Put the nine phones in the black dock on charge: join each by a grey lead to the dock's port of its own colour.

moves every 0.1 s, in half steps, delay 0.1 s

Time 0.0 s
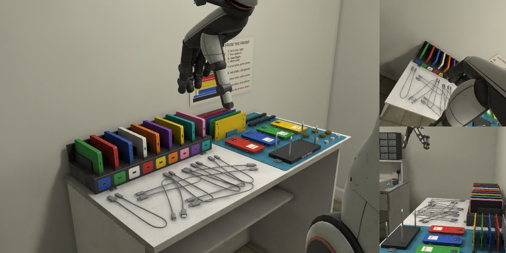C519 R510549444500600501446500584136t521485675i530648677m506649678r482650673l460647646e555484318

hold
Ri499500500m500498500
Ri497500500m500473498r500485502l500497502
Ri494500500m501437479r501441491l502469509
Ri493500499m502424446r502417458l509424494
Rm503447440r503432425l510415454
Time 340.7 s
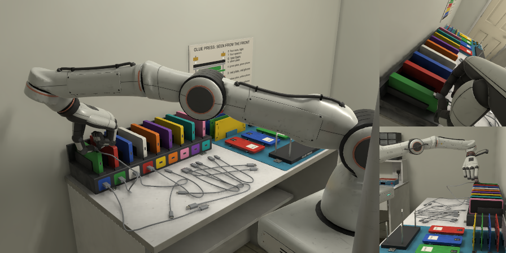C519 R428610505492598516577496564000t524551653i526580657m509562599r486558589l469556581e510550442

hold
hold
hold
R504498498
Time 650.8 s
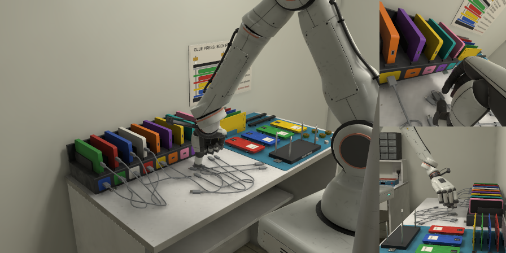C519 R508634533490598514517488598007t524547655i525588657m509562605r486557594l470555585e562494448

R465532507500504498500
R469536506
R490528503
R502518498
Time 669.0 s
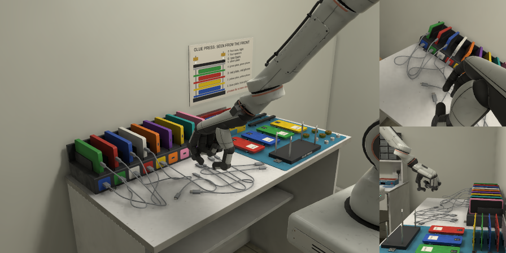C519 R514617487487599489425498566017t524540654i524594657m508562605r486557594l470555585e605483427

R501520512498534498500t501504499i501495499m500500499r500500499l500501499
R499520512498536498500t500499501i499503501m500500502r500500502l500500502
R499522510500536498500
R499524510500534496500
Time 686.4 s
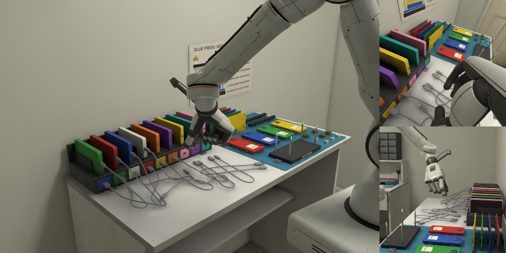C519 R508614522465592520569510572027t523533654i523600656m508561606r486557593l469556585e580491441

hold
hold
hold
R502500500500500502500
R502498500500500500500t500505500i500497500
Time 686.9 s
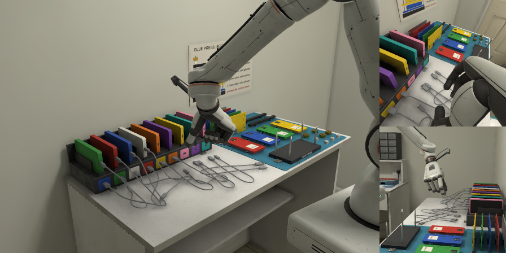C519 R509614521466592520569510572027t523533654i523600656m508561606r486557593l469556585e581490440

R498496502498506496500t501510500i501492500
R490500501497510492500t501512500i502488500
R480514500495514486500t500502499i500498499m500500499l501500500
R476530500493518481500t501509496i502491495m500500496r500500497l501500497
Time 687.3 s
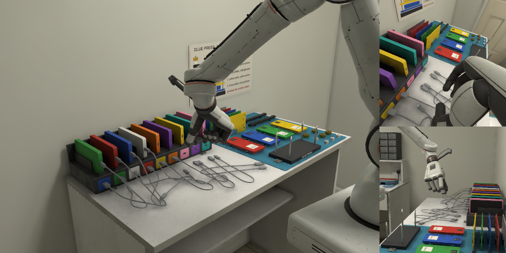C519 R508614521469593520572509569014t524542655i525593657m508561606r486557593l469556585e579491441

R474548500491518481500t500498500i500496500m500501500r500500501l501500500
R474558502489518481500t500499502i500497502r500500501l500500501
R478562502489518481500t499500502
R484558503489518483500t501506498i501494497m500500499r500500499l500500499
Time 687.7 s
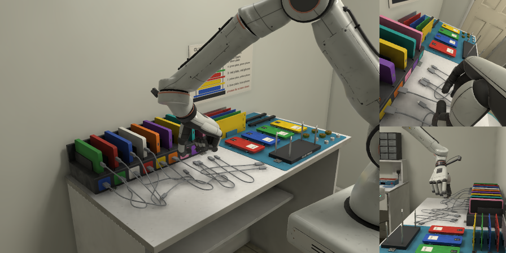C519 R503623521485597517582502558010t524544654i525588656m509562604r486557594l470556584e563502448

R492546501491516489500t502516493i503484492m500500496r500500496l501500496
R498532500493512493500t500502500i500498500m500500501r499500500l501500500
R502514500t499496503i498506504r500500502l500500502
R502504500t499492504
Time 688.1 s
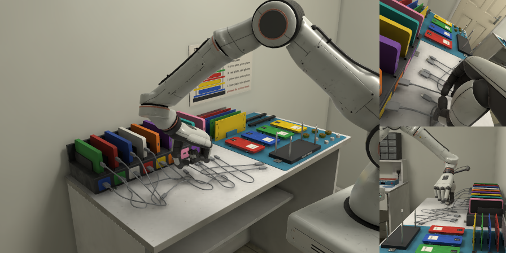C519 R501634521497599511588497547000t525554650i527578652m509562602r486557591l470556582e551514454

Ri499504501
R502498498500500500500
hold
hold
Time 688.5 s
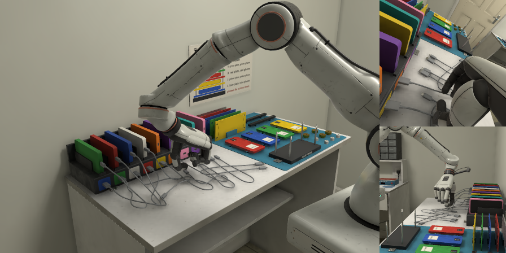C519 R501635521498599511588497547007t524546654i525587656m509562605r486557594l469556585e551515454

R485506509
R471514516
R472522518
R485522515
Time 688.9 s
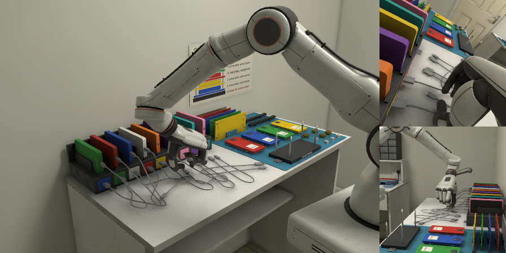C519 R497637523498599510588497547007t524546654i525587656m509562605r486557594l469556585e548518455

R501516510
R511506507
R517502507
R517502507
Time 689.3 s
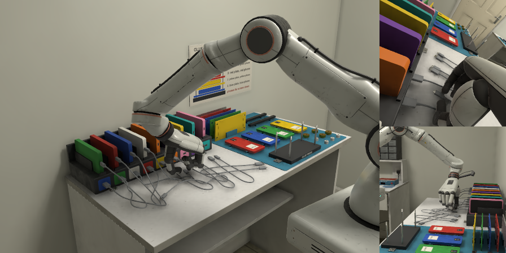C519 R496640526498599510588497547007t524546654i525587656m509562605r486557594l469556585e547522457

R514504505
R506504502
R504504500
hold
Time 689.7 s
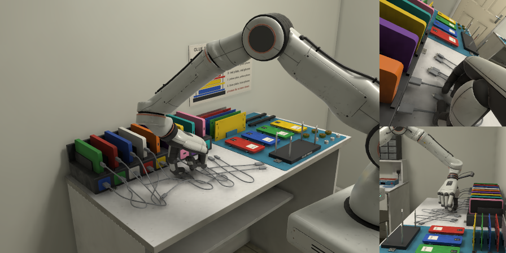C519 R498641527498599511588497547007t524546654i525587656m509562605r486557594l469556585e547521458

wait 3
Ri500501501
hold
hold
R504500498
R502504498500498498500
R502504498
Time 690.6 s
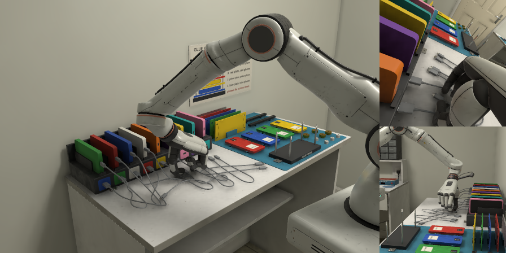C519 R498642527498599511588497547007t525546654i525587657m509562605r486557594l469556585e547521458

R502504498i499500500
Rt499500501
hold
Ri500500499
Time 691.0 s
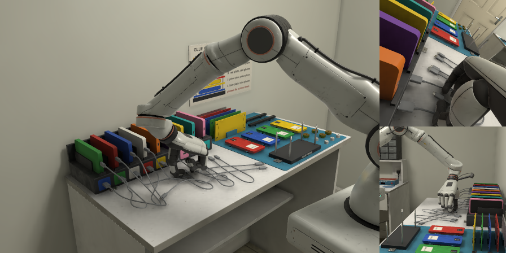C519 R498643527499599511588496548007t525546655i525587657m509562605r486557594l469556585e547522458

Rt499501500
hold
R502500500t499505500i500496501
R500502502t500505500
R500502504502500502500i501495500
Rt500503500i501494500
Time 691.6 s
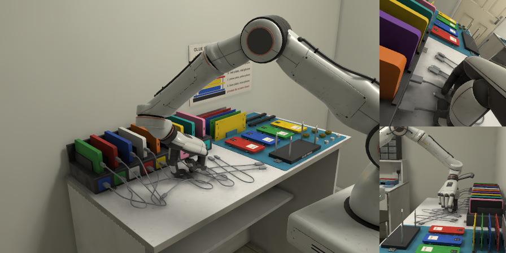C519 R498643527498599511588496548001t524550655i525584657m509562605r486557594l469556585e547522458

hold
R502502500t500498500i500499500
Rt500502499i500497498m500500499r500500499l501500499
Rt501504498i501494497m500500496r500500496l501500496
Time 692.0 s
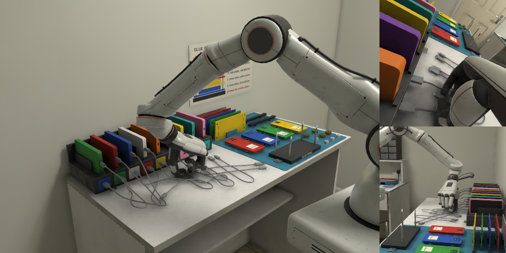C519 R498643527498599511588497548000t524551654i526581657m509562605r486557594l470556585e547522458

Rt501506498i501493497m500500495
Rm500500495r500500496l501501496
Rm500500495r500500496l501501496
Rt501508497i501492496m500500496r500500496
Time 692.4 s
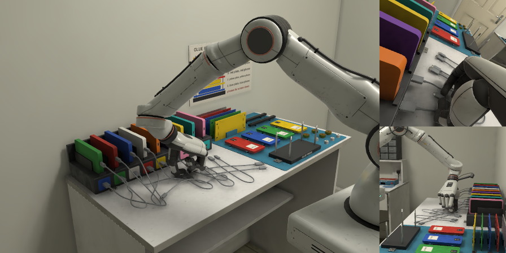C519 R498643527498599511588497548000t524552654i526580656m509562599r486557589l470556580e547522458

R502496500t502510496i502491495m500500496r500501496l500501497
R504492498500498498500i502490495m500500496r500501496l500501497
R509486493500496498500m500500496r499501496l500501497
R513482483500494498500m500500496r499501496l500501497
